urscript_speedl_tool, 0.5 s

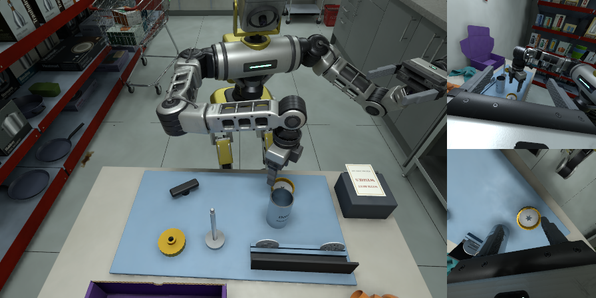R 145 558 460, -1 100 1, 57 0 82, 77. L 386 328 526, -96 7 -26, -26 3 97, 110. Base. Camera 660, -1 71 70, 100 2 0

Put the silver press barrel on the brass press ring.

speedl(in_tool([-0.058, -0.134, -0.086, 0.00, -0.03, 0.61]), a=5) # right
rq_move(66) # right
speedl(in_tool([0.000, 0.000, 0.000, 0.00, 0.00, 0.00]), a=5) # left
rq_move(0) # left
set_base([0.000, 0.000, 0.000])
